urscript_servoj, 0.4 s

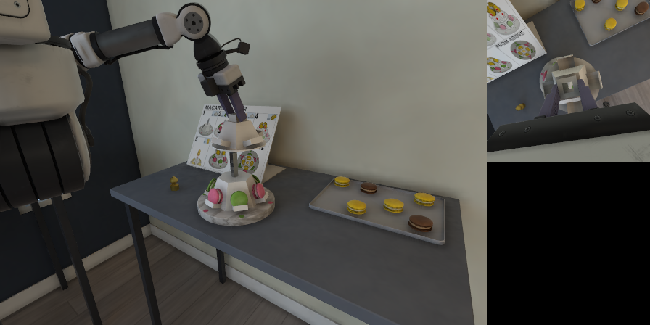R joints -65 103 67 125 81 81 -37, 678 -45 1137, 38 -19 -91, -46 -89 0, 34. Torso joints 683. Base. Camera 104 -311 1225, 87 38 -32, 39 -92 -5
servoj([-1.1373, 1.7940, 1.1625, 2.1835, 1.4166, 1.4139, -0.6527])
rq_move(177)
set_torso([0.683])
set_base([0.000, 0.000, 0.0000])

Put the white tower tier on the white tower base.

servoj([-1.1441, 1.7807, 1.1769, 2.1426, 1.4256, 1.4138, -0.6001])
rq_move(200)
